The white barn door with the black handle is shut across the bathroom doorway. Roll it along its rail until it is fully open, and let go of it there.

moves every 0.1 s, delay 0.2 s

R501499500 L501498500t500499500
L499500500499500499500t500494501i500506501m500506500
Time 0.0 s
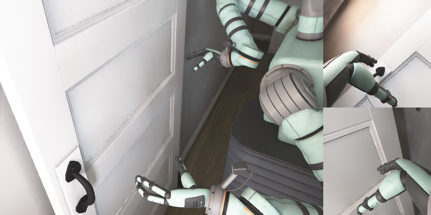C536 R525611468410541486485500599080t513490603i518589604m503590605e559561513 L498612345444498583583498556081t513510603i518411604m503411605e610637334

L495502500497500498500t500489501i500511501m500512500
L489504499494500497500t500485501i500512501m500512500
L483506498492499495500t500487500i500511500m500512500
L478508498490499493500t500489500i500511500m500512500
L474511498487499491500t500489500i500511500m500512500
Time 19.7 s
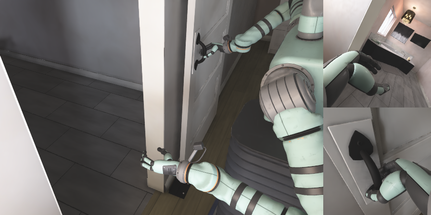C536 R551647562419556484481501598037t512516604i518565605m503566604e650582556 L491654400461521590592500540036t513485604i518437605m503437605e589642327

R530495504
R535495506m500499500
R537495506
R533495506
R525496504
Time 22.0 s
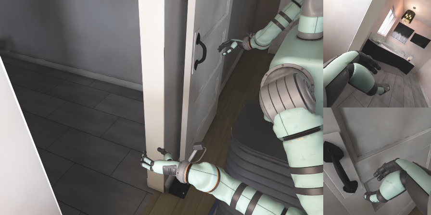C536 R575645567419556484481501598040t513513605i518566605m504566605e661565548 L491654400461521590592500540036t513485604i518437605m503437605e589642327

done
